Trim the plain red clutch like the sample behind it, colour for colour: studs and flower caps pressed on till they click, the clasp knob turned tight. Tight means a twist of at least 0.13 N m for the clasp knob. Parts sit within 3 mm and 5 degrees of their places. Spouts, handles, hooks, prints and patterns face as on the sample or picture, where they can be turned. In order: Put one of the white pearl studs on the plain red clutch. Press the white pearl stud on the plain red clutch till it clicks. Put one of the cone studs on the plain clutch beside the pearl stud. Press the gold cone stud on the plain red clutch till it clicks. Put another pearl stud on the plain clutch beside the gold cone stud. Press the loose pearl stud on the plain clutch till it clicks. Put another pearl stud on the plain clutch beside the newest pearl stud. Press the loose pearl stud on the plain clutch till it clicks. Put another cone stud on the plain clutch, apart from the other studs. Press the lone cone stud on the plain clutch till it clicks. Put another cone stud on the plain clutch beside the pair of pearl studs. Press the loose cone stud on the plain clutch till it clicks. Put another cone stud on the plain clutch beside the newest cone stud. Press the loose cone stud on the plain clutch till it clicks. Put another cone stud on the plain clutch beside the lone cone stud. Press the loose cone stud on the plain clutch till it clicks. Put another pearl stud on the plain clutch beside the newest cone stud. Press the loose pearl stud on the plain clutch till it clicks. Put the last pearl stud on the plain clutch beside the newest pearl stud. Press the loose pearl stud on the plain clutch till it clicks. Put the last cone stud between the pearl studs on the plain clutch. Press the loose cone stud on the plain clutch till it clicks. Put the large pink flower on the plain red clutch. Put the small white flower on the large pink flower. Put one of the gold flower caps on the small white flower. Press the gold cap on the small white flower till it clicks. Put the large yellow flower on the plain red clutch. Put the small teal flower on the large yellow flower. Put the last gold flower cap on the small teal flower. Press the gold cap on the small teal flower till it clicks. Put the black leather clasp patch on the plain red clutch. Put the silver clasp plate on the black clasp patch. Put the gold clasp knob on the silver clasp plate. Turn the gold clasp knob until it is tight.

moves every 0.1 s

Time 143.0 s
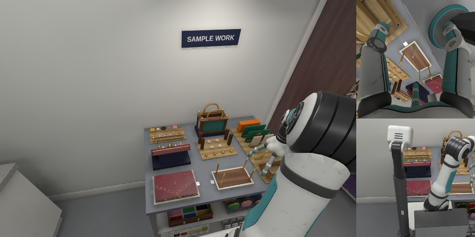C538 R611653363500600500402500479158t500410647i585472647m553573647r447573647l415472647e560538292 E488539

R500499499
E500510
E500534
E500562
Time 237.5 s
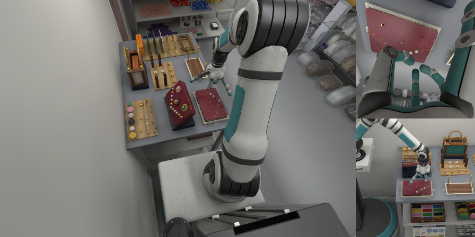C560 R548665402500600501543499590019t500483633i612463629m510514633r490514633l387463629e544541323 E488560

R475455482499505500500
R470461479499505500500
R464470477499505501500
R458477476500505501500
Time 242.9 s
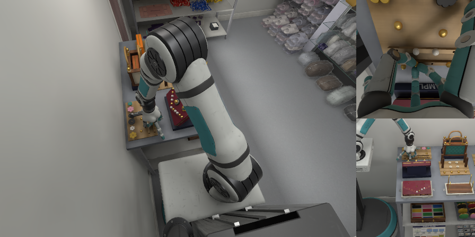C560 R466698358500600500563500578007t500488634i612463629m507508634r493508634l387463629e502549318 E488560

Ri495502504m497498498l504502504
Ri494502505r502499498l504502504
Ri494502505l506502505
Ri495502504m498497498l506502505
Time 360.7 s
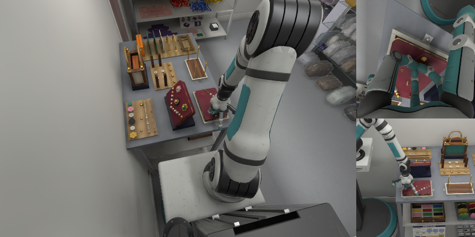C559 R558692374500600502403500526000t500494630i606465635m507506632r493505632l392465633e550541324 E488560

hold
Ri499500500
R500515498t500503501i499500501m496498499r505497500
R500508498t500497502i501500499m499502500r501502500l498499498
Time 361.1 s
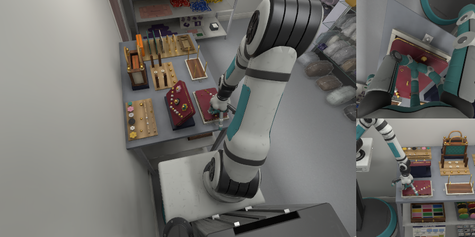C560 R558692373500600501403500526000t500494630i608465633m507506632r493505632l391465633e550541324 E488560

R500501498t500490503i505499496m503507501r497508501l496499497
R500494498t500487503i505499496m504509501r496510501l496499496
R499482499t500494504m500502500r500503500
R497470499t500497501m501502500r499502500l498499498
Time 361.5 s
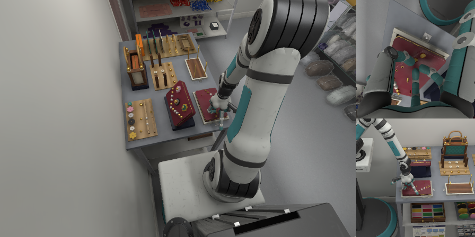C560 R557687372500600500403500526014t500485633i613464629m509512633r491512633l390465632e549539319 E488560

R490462499t500498500m501502500r499501500l498499498
R480456499l496499496
R470456499t500499500l499499498
R462460499
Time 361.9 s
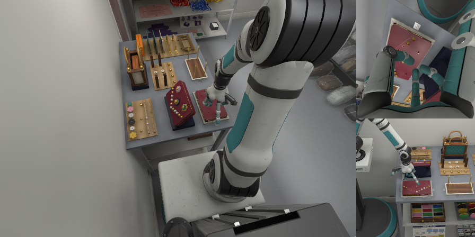C560 R547669372501600501403501526019t500482633i613464629m510514633r490514633l388463629e544531306 E488560

R457466498
R453471497l499500500
R450476496
R448481495
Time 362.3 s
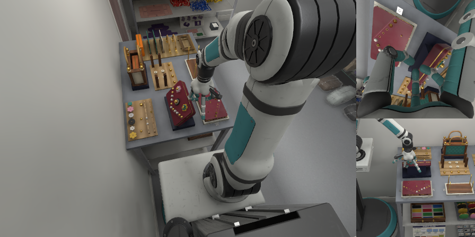C560 R527658371501600501403501526019t500483633i613464629m510514633r490514633l386463628e539528296 E488560

R446486494
R445491493
R445496493
R445500492
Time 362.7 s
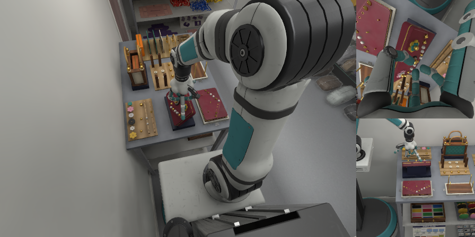C560 R503654368501600500403501526019t500483633i613464629m510514633r490514633l387463629e533528294 E488560

R445504493
R446510493
R447516494
R449521496
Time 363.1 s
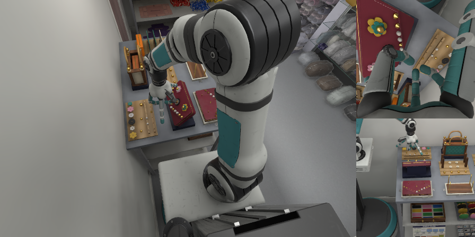C560 R480659365501600500403501526019t500483633i613464629m510514633r490514633l387463629e524531299 E488560

R452527497
R456533498
R462539499500500502500
R469544500
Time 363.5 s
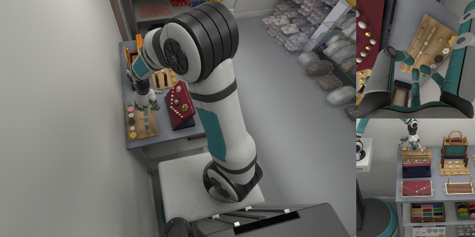C560 R462674364501600500403501526019t500483633i613464629m510514633r490514633l387463629e511538308 E488560

R477546501
R486544501
R494535501
R498522500
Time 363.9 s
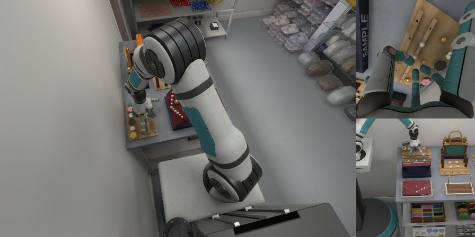C560 R456691365500600500403500526019t500483633i613464629m510514633r490514633l387463629e501549317 E488560

R500512499
R501505499
R502502500
hold
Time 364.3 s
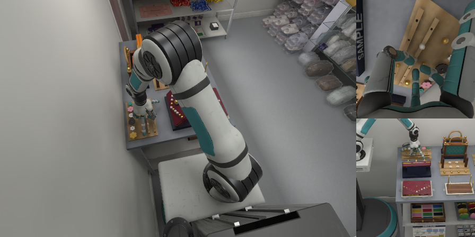C560 R456693365500600500403500526019t500483633i613464629m510514633r490514633l387463629e499551318 E488560

hold
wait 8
R502504500
R502509500
R502511500
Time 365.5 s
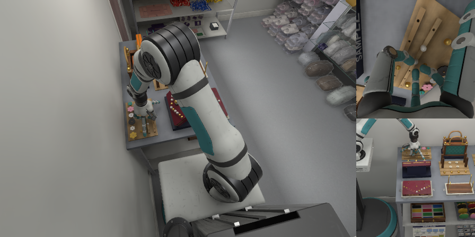C560 R456696365500600500403500526019t500483633i613464629m510514633r490514633l387463629e499552319 E488560

R501510500
R501507499
R501504499
hold
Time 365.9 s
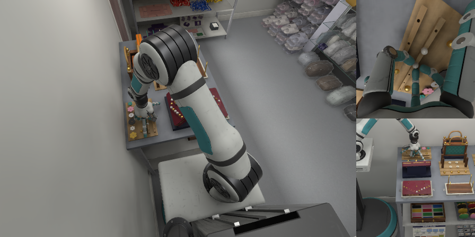C560 R456699365500600500403500526019t500483633i613464629m510514633r490514633l387463629e497554321 E488560

hold
Rt500502500m499498500r501499500
Rt500505500m497496500r503496500
Rt500505500m497496500
Rt500505500m497496500r503496500
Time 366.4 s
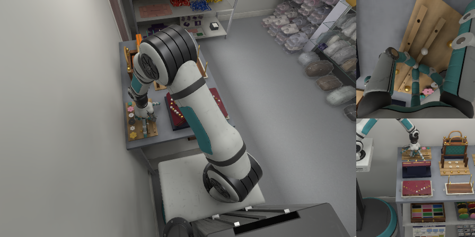C560 R456699365500600500403500526011t500487633i613464629m508511633r492511633l387463629e497554321 E488560

Rt500505500m497495500r503496500
Rt500501499m499499499r500499499
Rt500502497i498500501m498498497r501498497l502501502
Ri496501503l504501503
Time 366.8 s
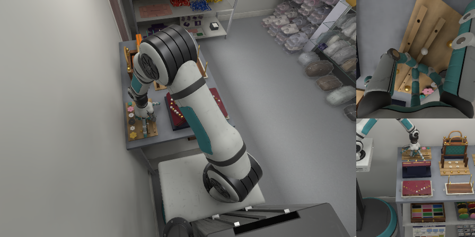C560 R456699365500600500403500526008t500488633i612464630m507510633r493510633l387463629e497554321 E488560

Rt500502498i496501504r502499498l505501504
Ri494502505m499499499r501499499l505502504
Ri494502505l506502505
hold
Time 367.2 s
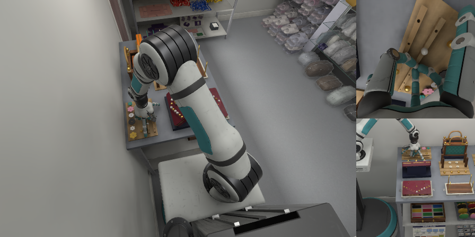C560 R456699365500600500403500526008t500488632i606466635m507510633r493510632l393465634e497554321 E488560

Ri496501503l505502503
hold
R501497500
R501495500
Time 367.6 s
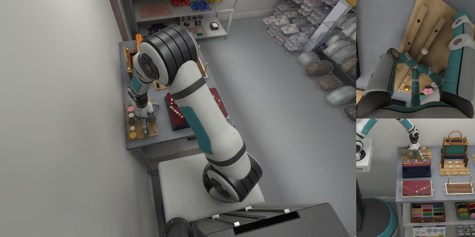C560 R456699365500600500403500526008t500488632i602467638m507510633r493510632l399467638e497554321 E488560

R501493499
R501492499
R501484499500501500500
R502475499500502500500
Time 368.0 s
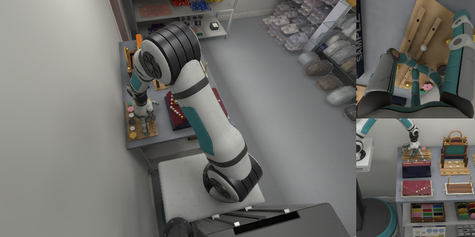C560 R456694365500600500404500527008t500488632i602467638m507510633r493510632l399467638e499552319 E488560

R506463499500503500500
R511454499500504500500
R518450500500505500500
R525451500500505500500
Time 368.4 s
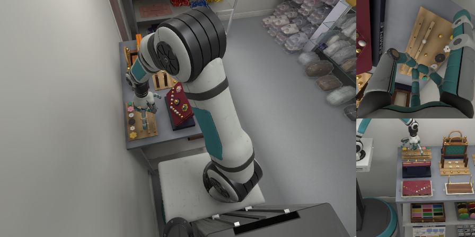C560 R461675365500600501406499533008t500488632i602467638m507510633r493510632l399467638e508542311 E488560

R532455501499505500500
R537460501499504499500
R543467503500504499500
R547472504500505500500
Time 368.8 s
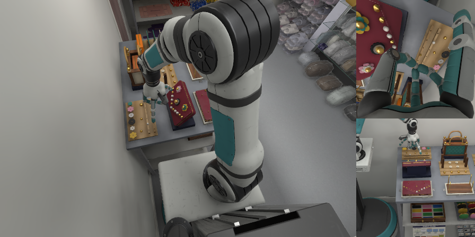C560 R477659367500600500408500539008t500488632i602467638m507510633r493510632l399467638e521533302 E488560

R551479505500505500500
R552485506500505499500
R554491507500505499500
R554496507500505499500
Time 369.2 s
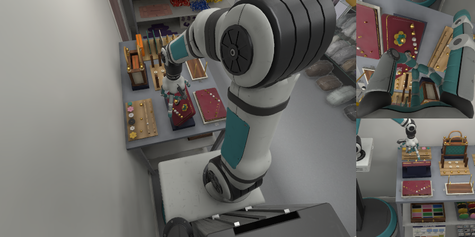C560 R499653370499600500411499546008t500488632i602467638m507510633r493510632l399467638e531529296 E488560

R555501508500504499500
R554505508500504499500
R554509508500505500500
R553513507500505500500
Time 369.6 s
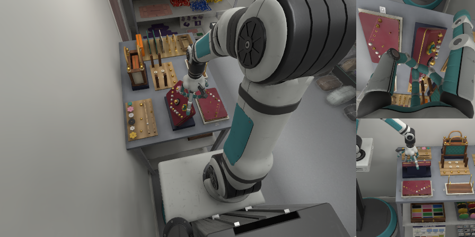C560 R522656373499600500414499552008t500488632i602467638m507510633r493510632l399467638e536528296 E488560

R552517507500505499500
R551520507500505499500
R549524506501505499500
R547527505501504499500
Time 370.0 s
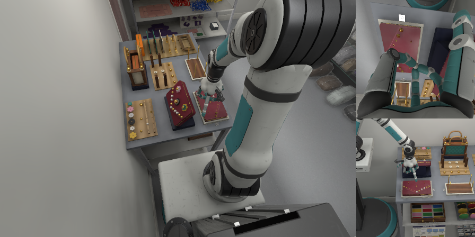C560 R543666376499600500418500558008t500488632i602467638m507510633r493510632l399467638e541530303 E488560

R544531503500504499500r502500500l500500501
R539534502500505499500
R529535501501504499500
R519531500501503500500
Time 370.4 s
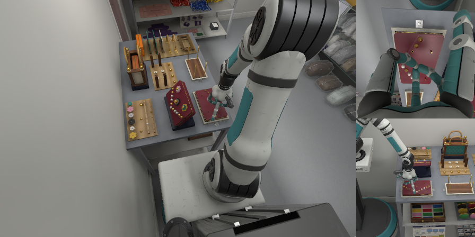C560 R557680377500600500422500562009t500488632i602467638m507510633r493510633l398467638e548536315 E488560

R510522499
R505513499
R501506499
R500502499
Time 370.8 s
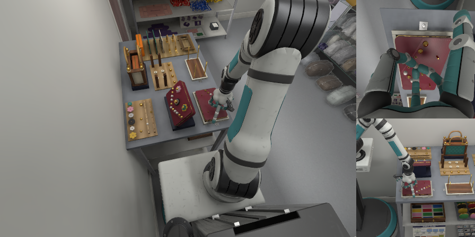C560 R559686377499600500422500563009t500488632i602467638m507510633r493510633l398467638e550539320 E488560

hold
Rr501498499
hold
hold
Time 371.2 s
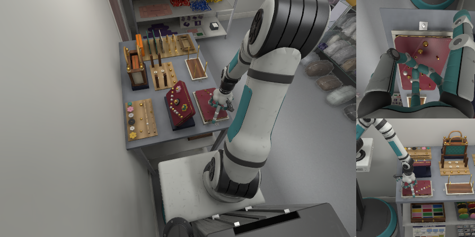C560 R559686377500600500422500563008t500488632i602467638m507510633r493510633l398467638e550539320 E488560

hold
hold
R500500499
hold
hold
R500499499
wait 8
R500505499
R500510499
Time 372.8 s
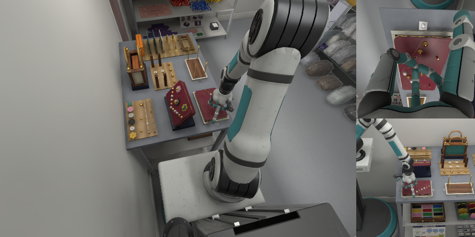C560 R559687377500600500422500563008t500488632i602467638m507510633r493510633l398467638e550540321 E488560

R500511499
R501509499
R501506499
R500504499
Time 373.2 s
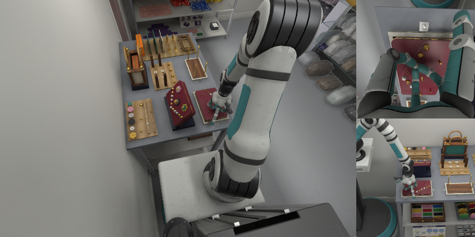C560 R559691377500600500422500563008t500488632i602467638m507510633r493510633l398467638e550542324 E488560

hold
R500500499
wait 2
R501500499
R501501499
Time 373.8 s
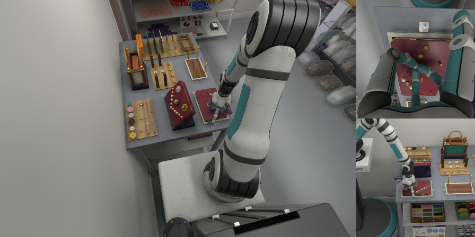C560 R559692377500600500422500563008t500488632i602467638m507510633r493510633l398467638e550542324 E488560

R501502499
R501502500
hold
R500500499
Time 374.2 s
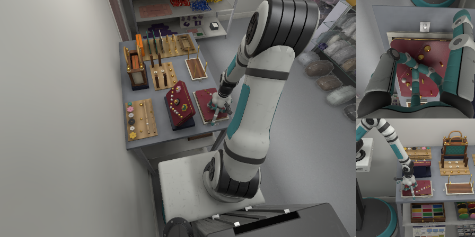C560 R559693377500600500422500563008t500488632i602467638m507510633r493510633l398467638e551543325 E488560

hold
hold
hold
R500501499
Rt500501500
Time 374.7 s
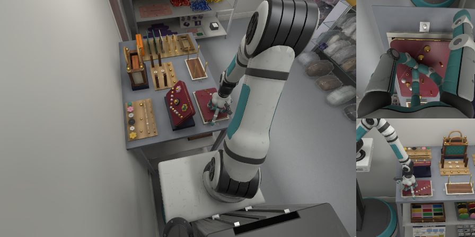C560 R559693377500600500422500563008t500488632i602467638m507510633r493510633l398467638e551543325 E488560

R500501499m500499500r500499500
Rt500499500m500501500r500501500
Rm500501500r500501500
Rm501501500r499501500
